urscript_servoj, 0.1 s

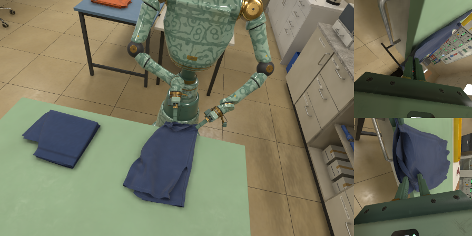R joints 32 19 -88 87 -2 -70 25, 420 -25 849, 76 16 -63, 64 1 77, 24. L joints 27 37 -76 79 46 6 111, 428 109 835, 56 -67 -49, 64 -2 77, 4. Torso joints 475. Base. Camera 1238 -22 1756, -68 1 -74, -15 98 14
servoj([0.5665, 0.3296, -1.5426, 1.5198, -0.0428, -1.2244, 0.4410]) # right
rq_move(198) # right
servoj([0.4788, 0.6537, -1.3326, 1.3706, 0.8115, 0.1082, 1.9330]) # left
rq_move(245) # left
set_torso([0.475])
set_base([0.000, 0.000, 0.0000])

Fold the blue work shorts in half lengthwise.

servoj([0.5635, 0.3562, -1.5575, 1.5944, -0.0311, -1.2880, 0.4614]) # right
rq_move(191) # right
servoj([0.4752, 0.6561, -1.3254, 1.3773, 0.8121, 0.1030, 1.9310]) # left
rq_move(255) # left
set_torso([0.474])
